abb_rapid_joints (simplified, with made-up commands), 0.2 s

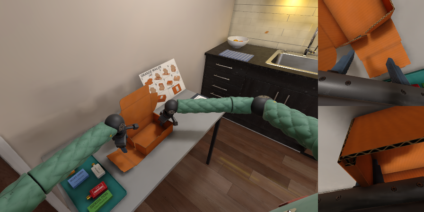R joints 70 28 -83 90 57 -69 40, 892 -6 22, 37 16 -92, -42 91 -1, 9. L joints 82 59 -91 113 -103 71 -54, 750 283 113, 20 -13 -97, -92 32 -23, 77. Torso joints 670. Base. Camera 130 330 816, 73 -31 -61, -41 -91 -4
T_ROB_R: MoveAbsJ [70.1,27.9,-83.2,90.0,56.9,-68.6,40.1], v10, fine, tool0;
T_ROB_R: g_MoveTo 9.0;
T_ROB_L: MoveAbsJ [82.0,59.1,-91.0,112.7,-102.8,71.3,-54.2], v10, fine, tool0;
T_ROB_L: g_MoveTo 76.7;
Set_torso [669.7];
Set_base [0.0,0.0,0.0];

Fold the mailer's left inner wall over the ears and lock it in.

T_ROB_R: MoveAbsJ [69.6,28.2,-83.3,90.4,55.4,-67.2,41.1], v20, fine, tool0;
T_ROB_R: g_MoveTo 0.0;
T_ROB_L: MoveAbsJ [80.4,65.2,-90.0,113.9,-98.4,65.8,-80.6], v300, fine, tool0;
T_ROB_L: g_MoveTo 47.5;
